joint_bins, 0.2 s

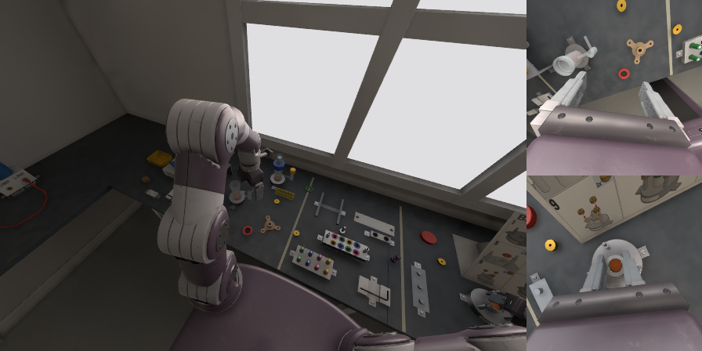R joints 59 60 10 72 54 25 90, 421 -645 62, 48 -14 -87, -28 -96 0, 30. L joints 12 11 16 111 0 42 135, 392 258 222, -1 0 -100, -54 -84 0, 94. Torso joints 780. Base. Camera 13 31 794, 60 28 -75, 42 -91 0

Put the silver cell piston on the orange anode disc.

128 120 126 134 122 130 135 82 128 128 128 128 128 128 128 255 128 128 128 128
